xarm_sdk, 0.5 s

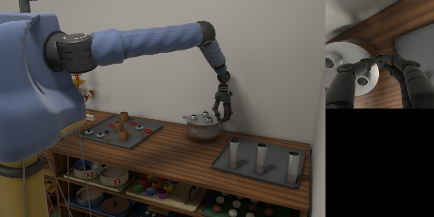R 937 -557 138, 1 0 -100, -44 -90 0, 17, tips 0 -21 177, 15 18 178, -15 19 178. Base. Camera -838 -1066 823, 84 43 -32, 46 -89 -1
arm.set_servo_cartesian([937.3, -557.3, 138.2, -180.0, -0.5, -26.3])
arm.set_gripper_position(93)
arm.move_thumb(0.0, -21.1, 176.5)
arm.move_index(15.2, 17.7, 178.3)
arm.move_middle(-15.2, 18.6, 178.0)
base.move(0.0, 0.0, 0.0)

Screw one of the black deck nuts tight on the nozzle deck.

arm.set_servo_cartesian([937.9, -559.8, 137.5, -179.8, -0.3, -89.0])
arm.set_gripper_position(1)
arm.move_thumb(0.0, -3.2, 170.5)
arm.move_index(15.2, 8.6, 173.8)
arm.move_middle(-15.2, 6.6, 174.0)
